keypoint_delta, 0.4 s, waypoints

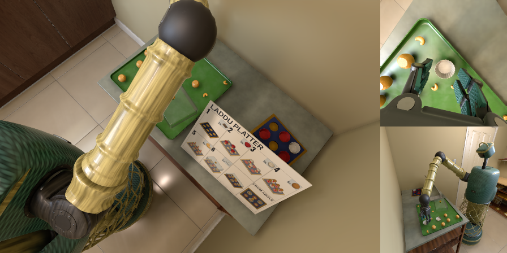R -9 873 683, 0 100 1, 96 0 -29, 60. Base. Camera 930, 4 96 28, 100 -4 0

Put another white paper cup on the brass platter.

R505525502499499500499500500 B500500500
